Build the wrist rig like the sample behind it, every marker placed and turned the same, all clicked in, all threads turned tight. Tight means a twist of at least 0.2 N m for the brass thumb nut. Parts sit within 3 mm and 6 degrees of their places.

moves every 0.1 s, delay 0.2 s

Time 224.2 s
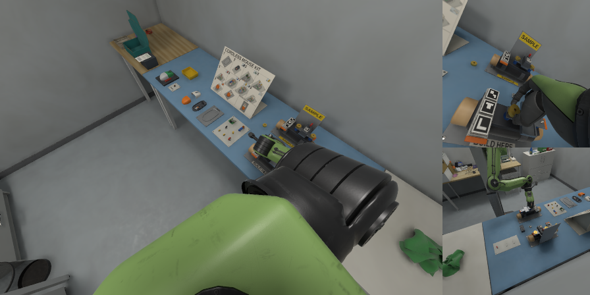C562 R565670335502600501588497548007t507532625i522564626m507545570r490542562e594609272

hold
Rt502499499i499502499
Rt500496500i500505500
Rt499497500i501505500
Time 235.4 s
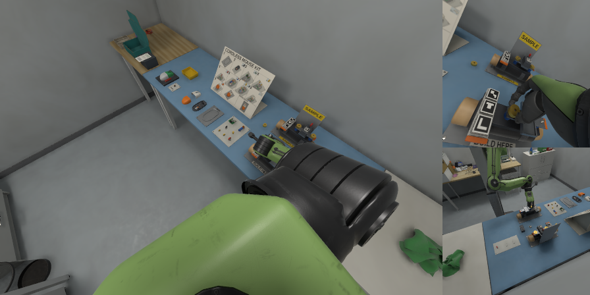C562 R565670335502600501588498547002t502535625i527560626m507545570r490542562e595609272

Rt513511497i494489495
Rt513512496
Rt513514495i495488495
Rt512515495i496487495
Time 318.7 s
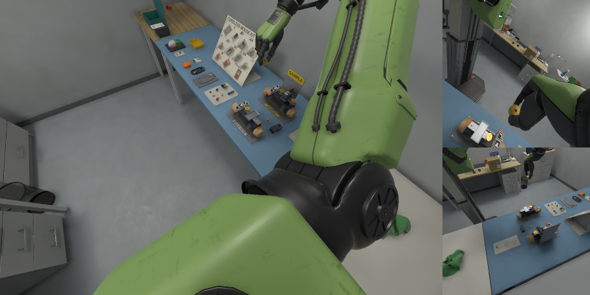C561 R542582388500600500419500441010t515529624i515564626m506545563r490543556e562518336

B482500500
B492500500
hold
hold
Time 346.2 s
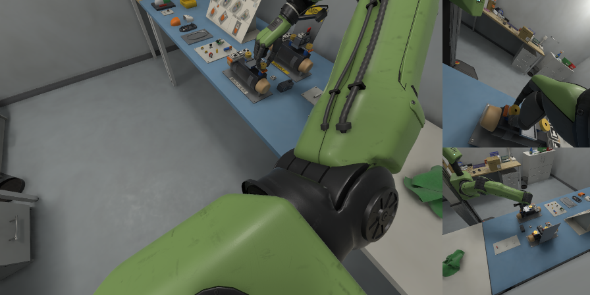C562 R542587389498600500408498461011t515528624i515564626m506545570r490542562e568518334

Rt486503500i512497500
Rt484507500i514493500
Rt490509500i510492500
Rt500510500i502491499
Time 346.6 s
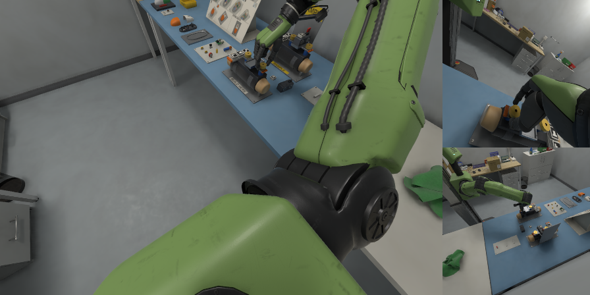C562 R542587389498600500408498461014t505526624i524567626m506545570r490542562e568518334

Rt508513499i495487497
Rt512514498i492486496
Rt513510499i494490497
Ri494490496
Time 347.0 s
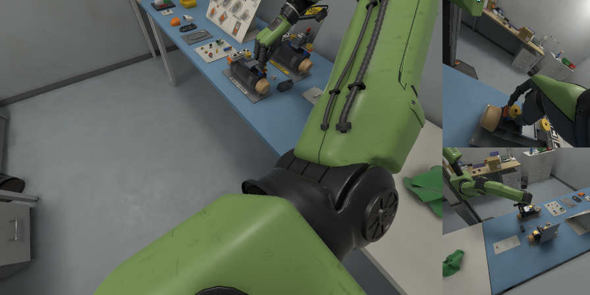C562 R542587389498600500408498461002t501534624i529558625m506545570r490542562e568518334

Rt513510498
Rt514511496i494490495
Rt514512496i493489495
Rt514513495
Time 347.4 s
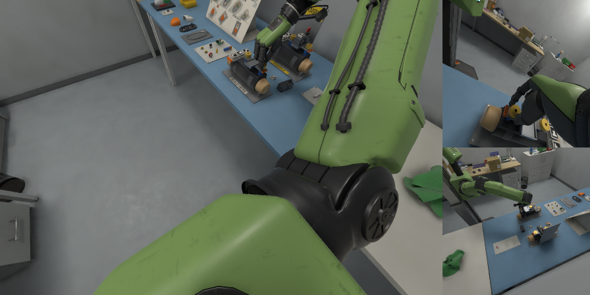C562 R542587389498600500408498461004t503533624i526559626m506545570r490542562e568518334

Rt514515495i495487495
hold
R500500500i498485495
Rt505500500i497502500
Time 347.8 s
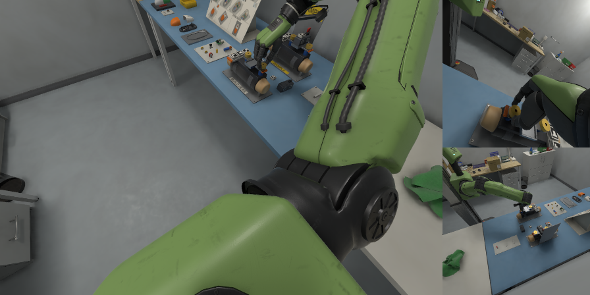C562 R542587389498600500408498461010t509529624i519563626m506545570r490542562e568518334

Rt504497499i498505500
Rt502497499
Rt496498500i504503500
Rt488501500i510499500
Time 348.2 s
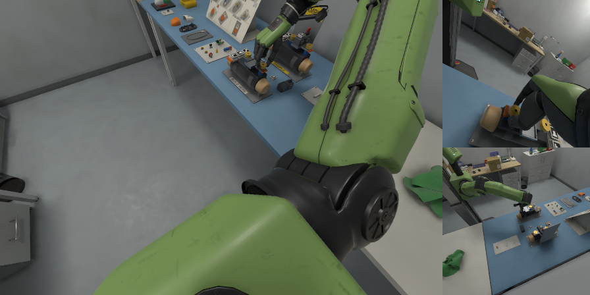C562 R542587389498600500408498461014t516527624i515566626m506545570r490542562e568518334

Rt484506500i514495500
Rt486508500i512493500
Rt495509500i505492499
Rt505512499i497488497
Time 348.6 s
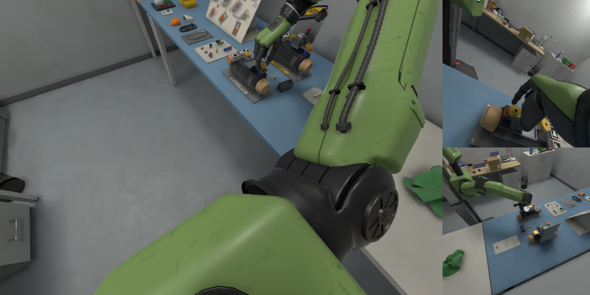C562 R542587389498600500408498461014t505527624i525567626m506545570r490542562e568518334

Rt512514498i493485496
Rt514510499i493489497
hold
Rt513510498i494490496
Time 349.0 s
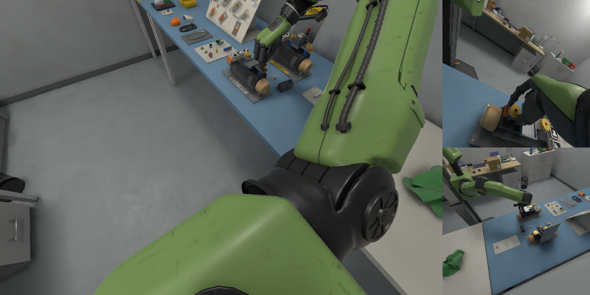C562 R542587389498600500408498461001t501534624i529557625m506545570r490542562e568518334

Rt513512497i494489495
Rt514513496i494489495
Rt514514495i494488495
Rt513516495i495487495
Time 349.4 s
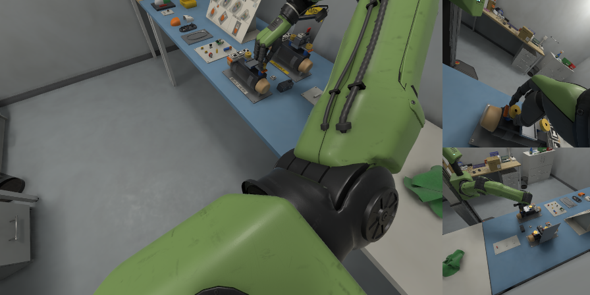C562 R542587389498600500408498461006t504531625i525560626m506545570r490542562e568518334

Ri496486495
Rt510517494
Rt503501499i497501500
Rt502498499i498504500
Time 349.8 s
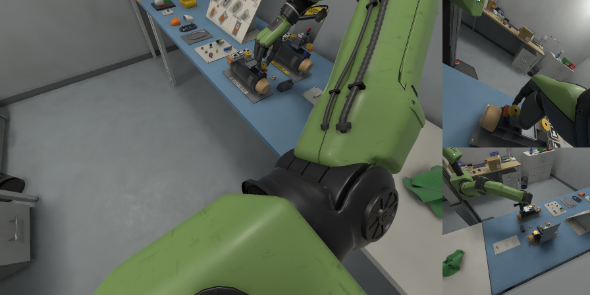C562 R542587389498600500408498461010t513528625i517563626m506545570r490542562e568518334

Rt501497500i499505500
Rt499498499i502504499
Rt492500500i508501500
Rt486504500i513497500
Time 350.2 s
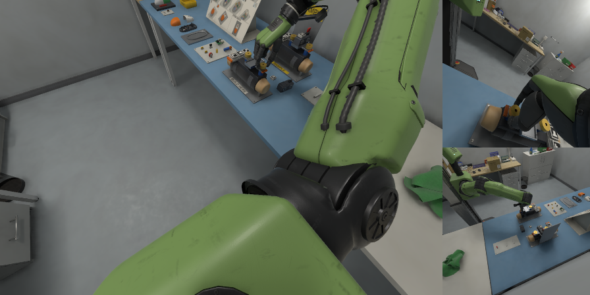C562 R542587389498600500408498461015t515526624i515567626m506545570r490542562e568518334

Rt485507500i514493500
Rt491508500i508492500
Rt501511499i500490498
Rt509514498i493486496
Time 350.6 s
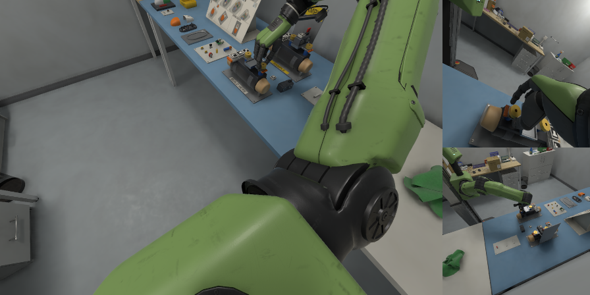C562 R542587389498600500408498461011t502528624i528565626m506545570r490542562e568518334

Rt512515497i492486495
Rt513509499i494491497
hold
Rt514510498i495491496
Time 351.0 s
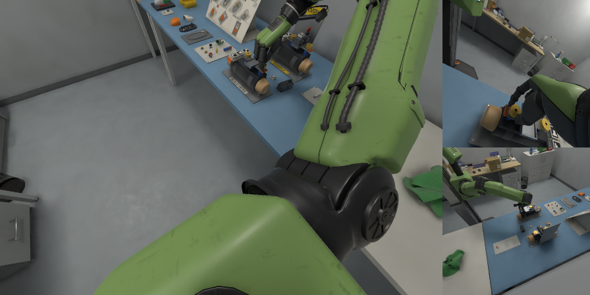C562 R542587389498600500408498461000t501535624i528557625m506545570r490542562e568518334

Rt513511497i494490496
Rt514513495i494490495
Rt513514495i494488495
Rt513515495
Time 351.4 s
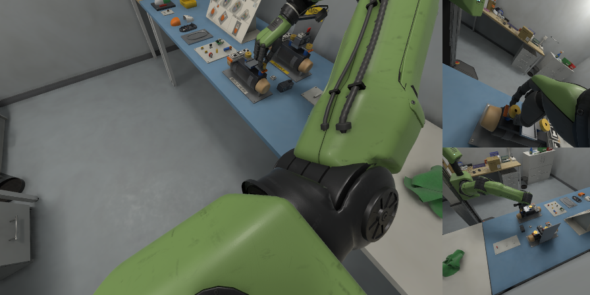C562 R542587389498600500408498461006t506531624i523560626m506545570r490542562e568518334

Ri497486496
hold
Rt503499499i498503500
Rt502496499i500505500
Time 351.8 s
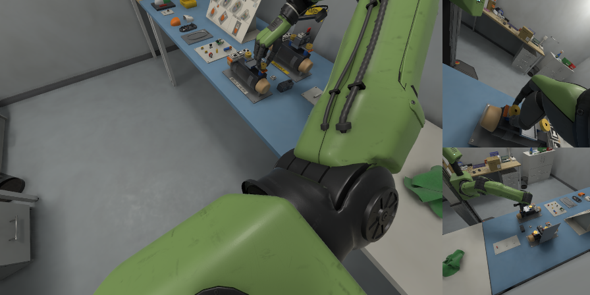C562 R542587389498600500408498461010t514529624i516563626m506544570r490542562e568518334

Rt501496500i500505500
Rt495498500i505503500
Rt487502500i511499500
Rt484507500i514494500
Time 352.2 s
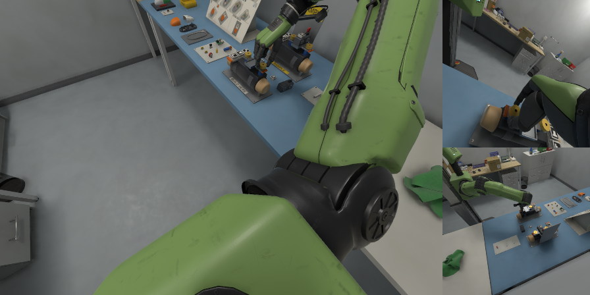C562 R542587389498600500408498461015t516526624i515567626m506545570r490542562e568518334

Rt488509500i511492500
Rt497510500i503491499
Rt507512499i496488497
Rt511514497i492485495
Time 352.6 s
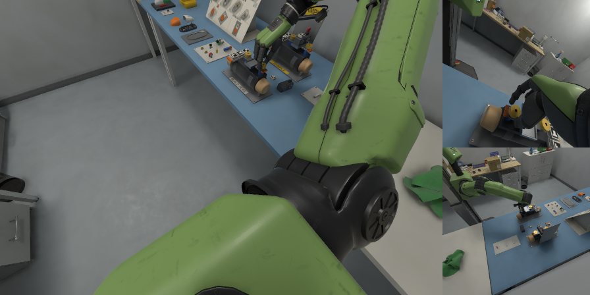C562 R542587389498600500408498461009t500530624i530563626m506545570r490542562e568518334

Rt514510499i494490497
Rt513509499
Rt513510498i494490496
Rt514511497i494490495
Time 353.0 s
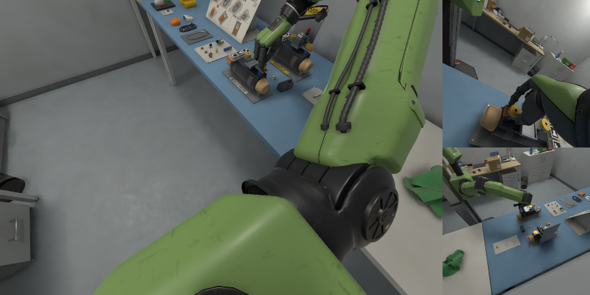C562 R542587389498600500408498461002t502534624i528558626m506545570r490542562e568518334

Rt514512496i494489495
Rt514513495i494489495
Rt514515495i495488495
Ri496486495
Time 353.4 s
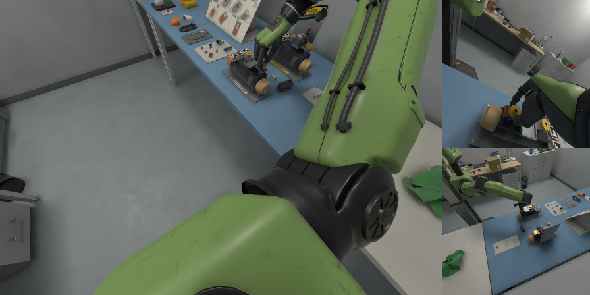C562 R542587389498600500408498461006t505531624i524561626m506545570r490542562e568518334

Rt511517494
Rt505500499i497501500
Rt504498499i498504500
Rt502497500i498505500
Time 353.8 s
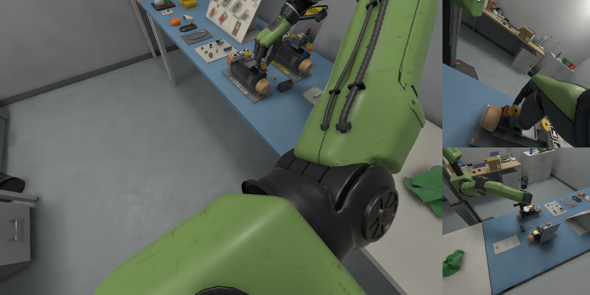C562 R542587389498600500408498461011t513528624i517564626m506544570r490542562e568518334

Rt497498500i502503500
Rt490500500i509500500
Rt485504500i514496500
Rt486507500i514493500
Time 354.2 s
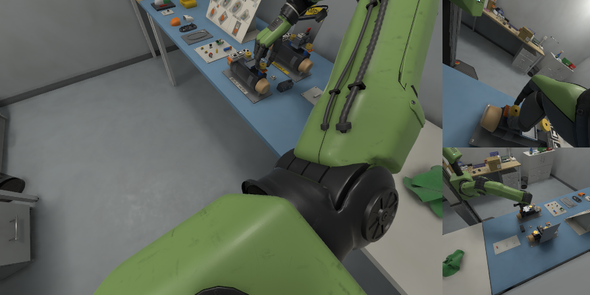C562 R542587389498600500408498461016t514525624i516568626m506545570r490542562e568518334

Rt493509500i507492499
Rt503511499i498489498
Rt510514498i492486496
Rt512514498i493486496
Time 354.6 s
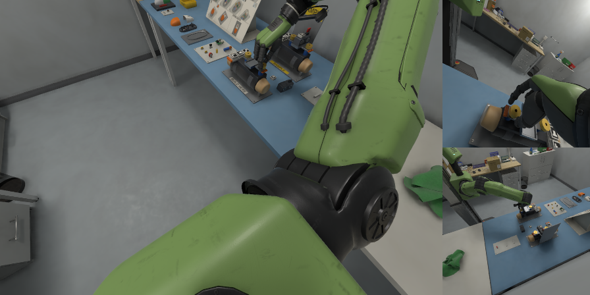C562 R542587389498600500408498461007t499531624i531562626m506545570r490542562e568518334

Rt513510499i494490497
Rt513510498i494490496
Rt514511497i494490495
Ri494489495
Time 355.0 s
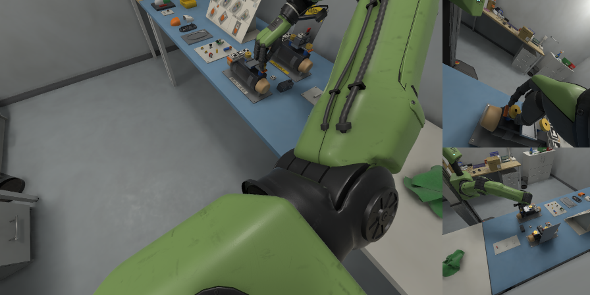C562 R542587389498600500408498461002t502534624i528558626m506545570r490542562e568518334

Rt514513496i494489495
Rt514514495i494488495
Rt513516495i495487495
Rt512517494
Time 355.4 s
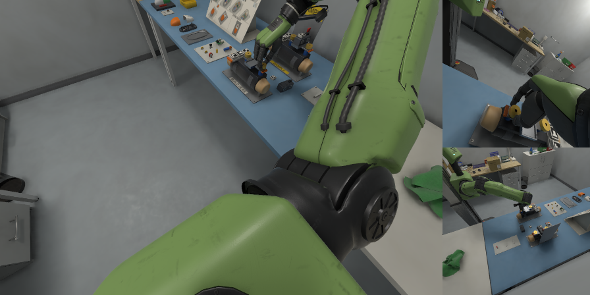C562 R542587389498600500408498461007t506530624i522561626m506545570r490542562e568518334

hold
Rt504499499i499503500
Rt502496500i499505500
Rt499497500i500504500
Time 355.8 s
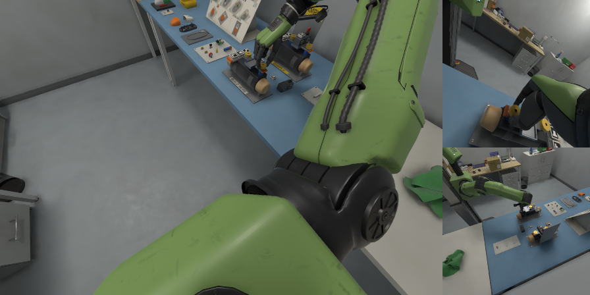C562 R542587389498600500408498461011t514528624i515564626m506545570r490542562e568518334

Rt493499500i506502500
Rt487503500i513497500
Rt485507500i515493500
Rt490509500i510492500
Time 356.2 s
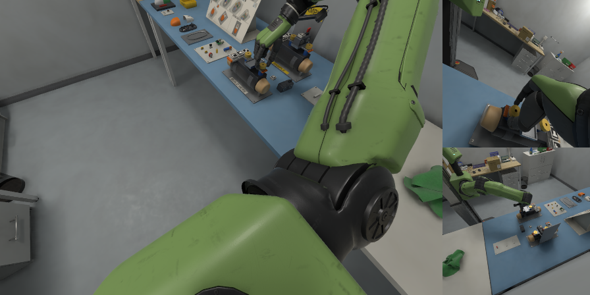C562 R542587389498600500408498461017t514525624i517568626m506545570r490542562e568518334

Rt499510499i501491498
Rt508513499i494487497
Rt512515497i492486495
Rt513510499i494490497
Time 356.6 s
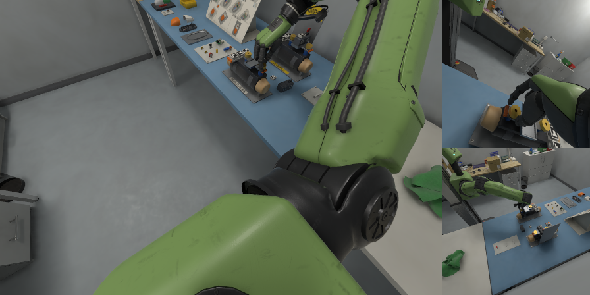C562 R542587389498600500408498461004t499533624i531560626m506545570r490542562e568518334

Rt513510498
Rt514510498i494491496
Rt514512497i494490495
Rt514513496i494490495
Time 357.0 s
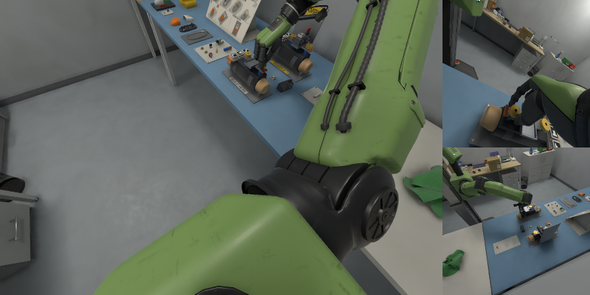C562 R542587389498600500408498461003t502533624i527558626m506545570r490542562e568518334

Rt513514495i494489495
Rt512515494
Rt511516494i496486495
hold
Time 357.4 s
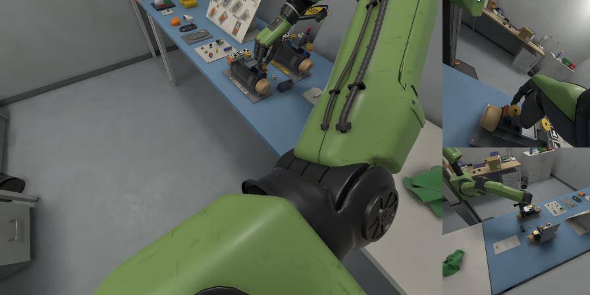C562 R542587389498600500408498461009t510529624i520562626m506545570r490542562e568518334

Rt503500500i497502500
Rt502497500i499505501
Rt501496500i499505500
Rt496498500i504503500
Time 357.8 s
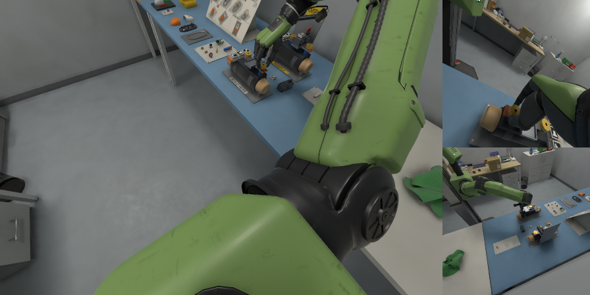C562 R542587389498600500408498461011t515528624i515564625m506544570r490542562e568518334

Rt489501500i511500500
Rt484506500i514495500
Rt486508500i512493500
Rt495509499i505492499
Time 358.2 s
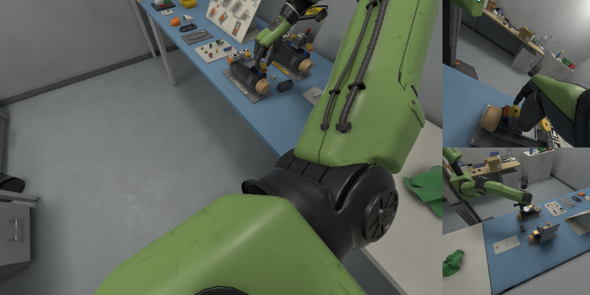C562 R542587389498600500408498461016t511525624i520568626m506545570r490542562e568518334

Rt505512499i497489498
Rt511514498i492485496
Rt514510499i494489497
hold
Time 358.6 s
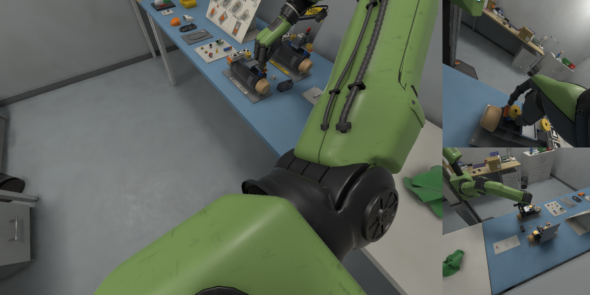C562 R542587389498600500408498461002t500534624i530558625m506545570r490542562e568518334

Rt513509498i494491496
Rt513510497
Rt514511496i493490495
Rt514513496i494489495
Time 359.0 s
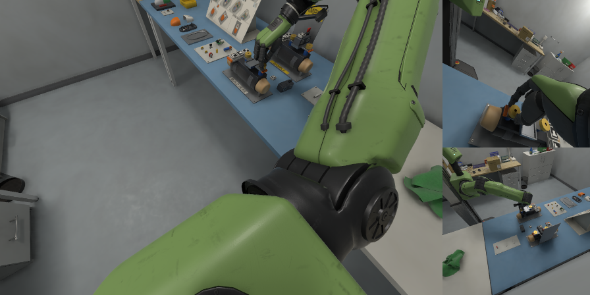C562 R542587389498600500408498461003t503533624i527558626m506545570r490542562e568518334

Rt514514495i495488495
Rt512516495i496487495
Rt511517494
Rt505500500i498501500
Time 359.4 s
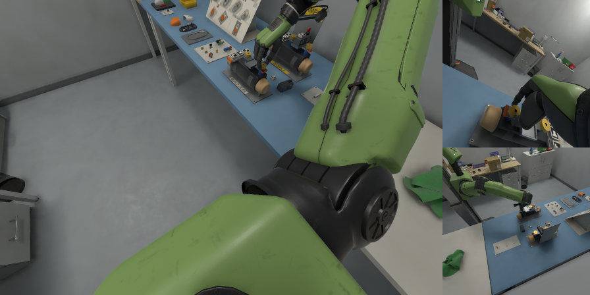C562 R542587389498600500408498461009t509529624i519562626m506545570r490542562e568518334

Rt503498499i499504500
Rt502496500i499505500
Rt498497500i501504500
Rt492499500i508501500
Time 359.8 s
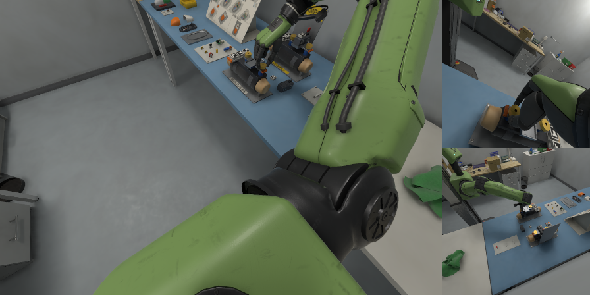C562 R542587389498600500408498461014t516527624i515566626m506545570r490542562e568518334

Rt485504500i513496500
Rt485508500i514493500
Rt491509500i508492500
Rt501511499i500490498
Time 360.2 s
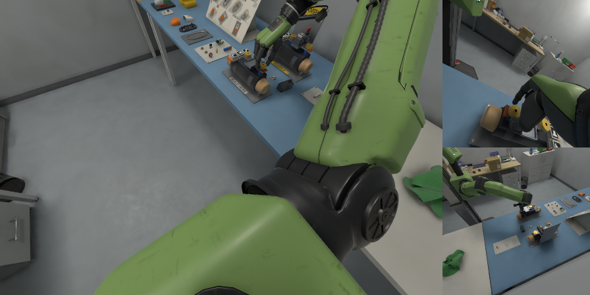C562 R542587389498600500408498461015t508525624i523568626m506545570r490542562e568518334

Rt510514498i494486496
Rt512514497i492486495
Rt513509499i494490497
Ri494490496
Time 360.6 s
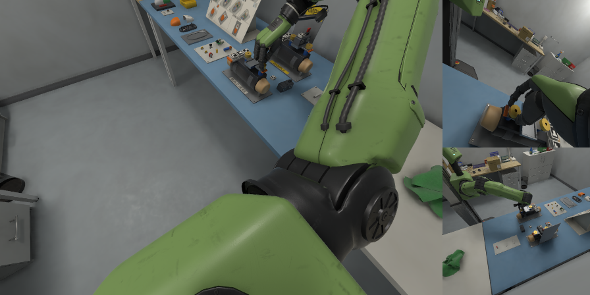C562 R542587389498600500408498461001t501535624i529558625m506545570r490542562e568518334

Rt514510498
Rt514511496i494490495
Rt515513496i494489495
Rt514514495i493488495
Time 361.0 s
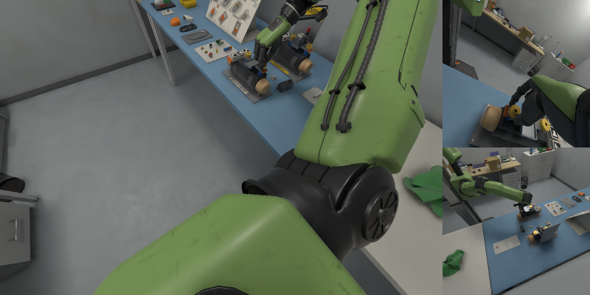C562 R542587389498600500408498461004t503533624i526559626m506545570r490542562e568518334

Rt514515495
Ri496486495
hold
Rt504500499i498502500
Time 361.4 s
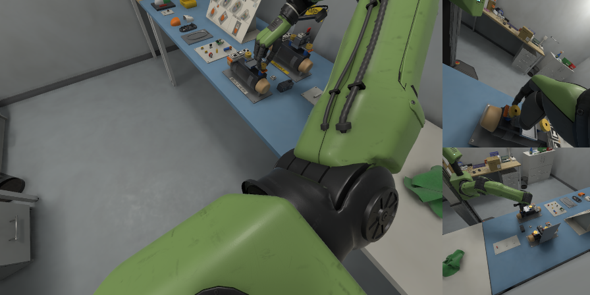C562 R542587389498600500408498461010t510528624i518563626m506545570r490542562e568518334

Rt502497499i499505500
Rt500497499i500505500
Rt495499500i505502500
Rt488502500i512498500
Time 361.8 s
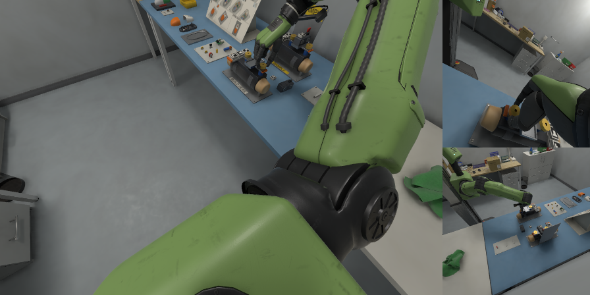C562 R542587389498600500408498461014t516526624i515566626m506545570r490542562e568518334

Rt484506500i514494500
Rt488508500i511492500
Rt497510500i503491499
Rt507513499i496488497
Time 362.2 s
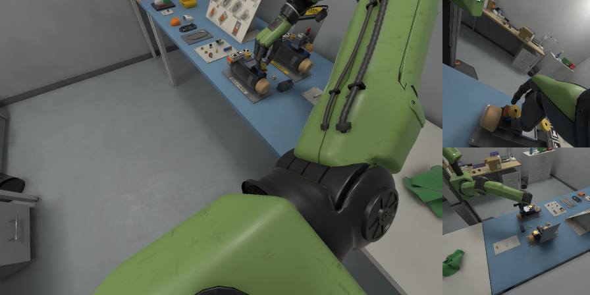C562 R542587389498600500408498461011t502528624i528565626m506545570r490542562e568518334

Rt511515498i492486496
Rt514510499i494490497
hold
Rt514510498i495490496
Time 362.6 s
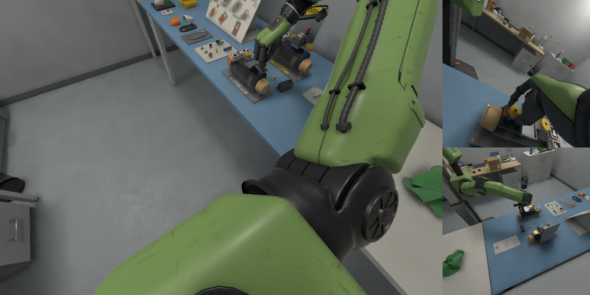C562 R542587389498600500408498461001t500535624i528557625m506545570r490542562e568518334

Rt513512497i494490495
Rt513513496i493490495
Rt513514495
Rt513515495i495488495
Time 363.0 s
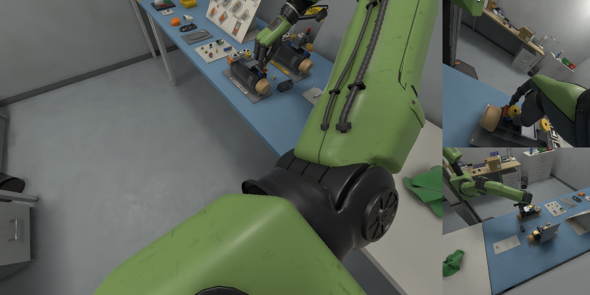C562 R542587389498600500408498461005t505531625i526559626m506545570r490542562e568518334

Rt511516494i496486495
Rt510517494
Rt504500499i498502500
Rt502497499i499505500
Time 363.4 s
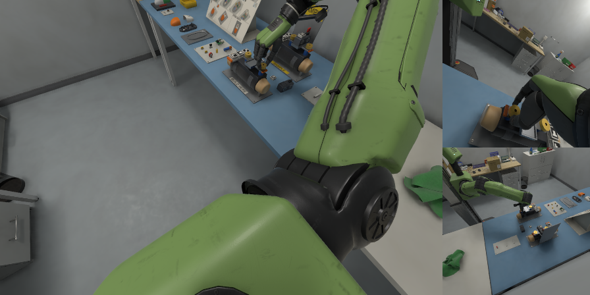C562 R542587389498600500408498461010t513529624i517563626m506545570r490542562e568518334

Rt501496500i499505500
Rt497498500i502504500
Rt490500500i509500500
Rt485505500i514496500
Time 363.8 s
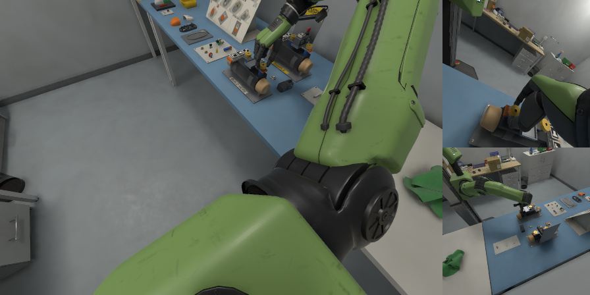C562 R542587389498600500408498461015t516526624i515567626m506545570r490542562e568518334

Rt486508500i514493500
R500500500t493509500i506492500
Rt503511499i498489498
Rt510514498i493485496
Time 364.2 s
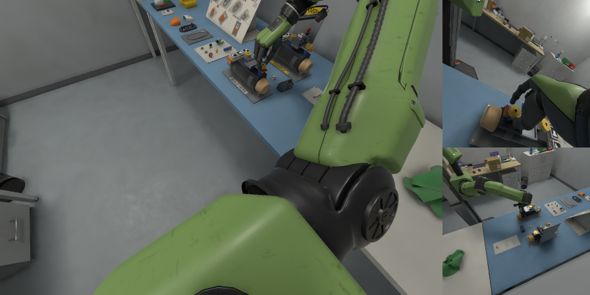C562 R542587389498600500408498461008t500530624i531563626m506544570r490542562e568518334

Rt512514498i493486496
Rt513509499i494490497
Ri494491496
Rt514510497i494491495
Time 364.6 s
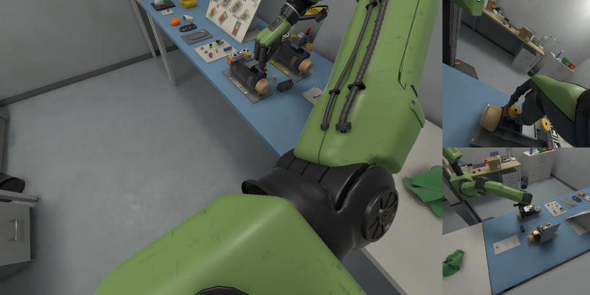C562 R542587389498600500408498461000t501535624i528557625m506544570r490542562e568518334

Rt514511497i494490495
Rt514512496i494489495
Rt514514495i495488495
Rt513515495i496487495
